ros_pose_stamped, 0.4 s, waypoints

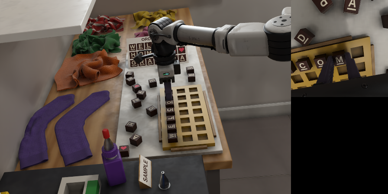R 705 176 44, 0 0 -100, 22 -98 0, 25. Camera 485 1137 671, 25 -81 -54, -97 -22 -12
pose: {position: {x: 0.7047, y: 0.1756, z: 0.0443}, orientation: {x: 0.994, y: 0.110, z: -0.001, w: 0.001}}
gripper: {position: 0.0254}

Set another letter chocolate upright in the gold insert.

pose: {position: {x: 0.7047, y: 0.1756, z: 0.0393}, orientation: {x: 0.994, y: 0.109, z: -0.001, w: 0.001}}
gripper: {position: 0.0404}
